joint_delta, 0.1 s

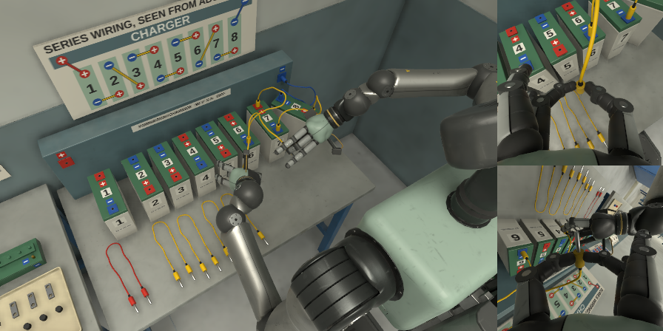R joints 74 51 -81 121 -39 1 35, 487 9 1080, 16 79 -60, -55 57 61, 9, tips 0 -15 128, 23 87 141, 0 11 130, -23 77 145. L joints 1 8 0 122 -60 -61 127, 553 119 964, 67 -33 -66, -52 -85 -11, 9, tips 0 15 144, 23 -78 145, 0 -12 145, -23 -79 145. Torso joints 812. Base. Camera 7 451 1918, 48 -31 -82, -51 -86 2

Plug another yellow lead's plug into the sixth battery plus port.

R437527487466601529334491t500508496i500502499m500486491r500500500 L561500485453556489477491t500480490i500501500m500530484r500501500 B500500500
